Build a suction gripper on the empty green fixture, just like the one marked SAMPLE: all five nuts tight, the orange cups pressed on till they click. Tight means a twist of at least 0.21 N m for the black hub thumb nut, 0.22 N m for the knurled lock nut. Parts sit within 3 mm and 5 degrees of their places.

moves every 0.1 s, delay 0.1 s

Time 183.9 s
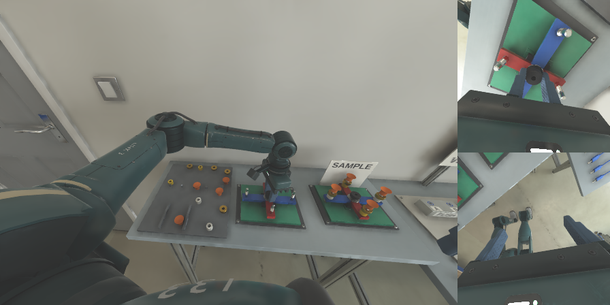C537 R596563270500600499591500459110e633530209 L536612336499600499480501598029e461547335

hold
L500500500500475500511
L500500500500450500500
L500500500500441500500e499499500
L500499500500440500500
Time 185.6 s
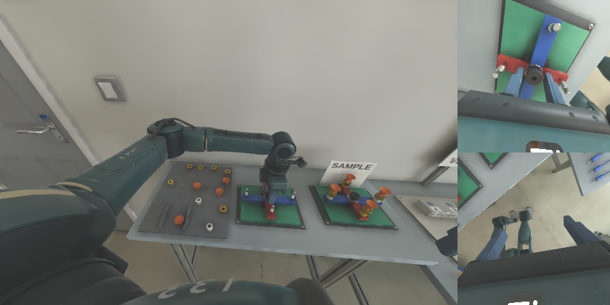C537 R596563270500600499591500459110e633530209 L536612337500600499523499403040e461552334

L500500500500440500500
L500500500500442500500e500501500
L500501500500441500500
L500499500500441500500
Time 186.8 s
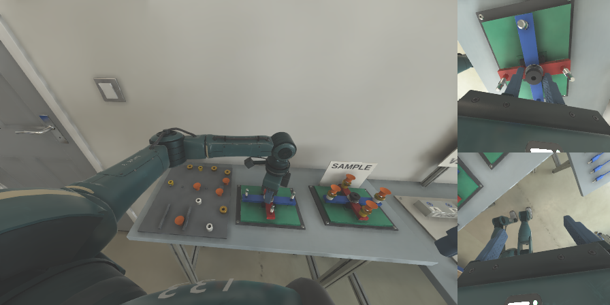C537 R596564270500600499591500459110e633530209 L536612336499600499537501593034e461558333

L500500500500555500500
L500500501500559500500
L500500501500560499500
L500500501500559499500e499494501
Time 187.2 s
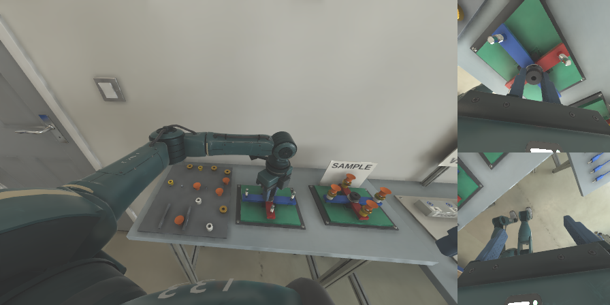C537 R596563270500600499591500459110e633530209 L536612336499600499592501539028e461555334

L500500500500560500500
L500500500500559500500
L500500500500558499500
L500500500500559499500e499495501
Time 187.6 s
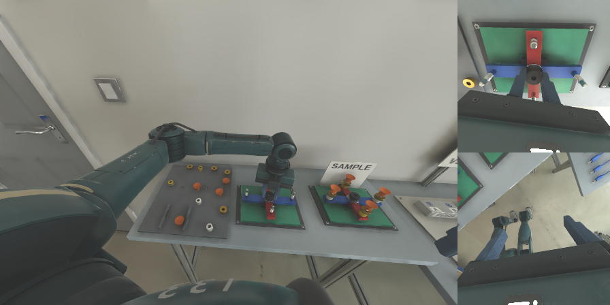C537 R596564270500600499591500459110e633530209 L535613336499600499588500452028e461554334

L500500500500559500500
L501500500500560500500
L501500500500560499500e500496501
L500500500500559499500
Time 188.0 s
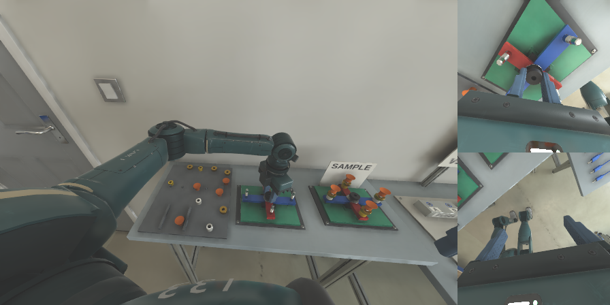C537 R596564270500600499591500459110e633530209 L536613336499600499518499402028e461552334

L500500500500560499500
L500500500500559500500e501494501
L500500500500559500500
L500500500500559500500
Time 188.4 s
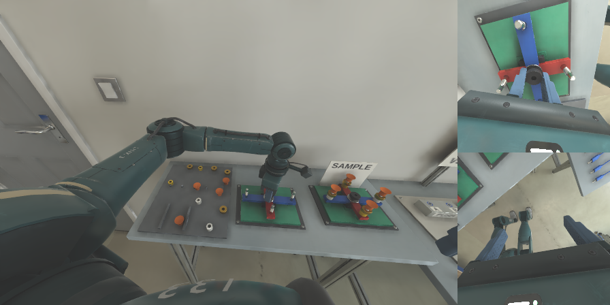C537 R596563270500600499591500459110e633530209 L536612336500600499443499418029e461550335

L500500500500561500500
L500500500500561500500
L501500500500562500500e501495500
L500500500500560500500
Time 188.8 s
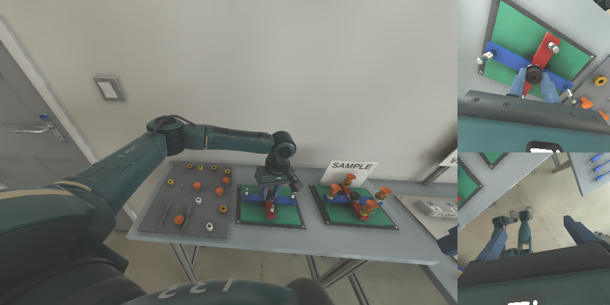C537 R596563270500600499591500459110e633530209 L536612336499600498400500504029e461548335

L500500499500560499500
L500500500500560500500
L500500500500554500500e501497500
L499500500500545499500
